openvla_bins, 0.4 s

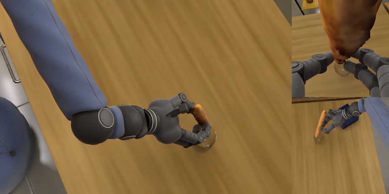R 134 60 1261, 68 2 73, 26 93 -27, 21, tips 0 -23 177, 15 23 178, -15 17 177. Camera 1454, -2 -38 -92

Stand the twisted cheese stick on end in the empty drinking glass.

128 129 128 112 125 109 10 128 128 128 128 129 129 128 129 128
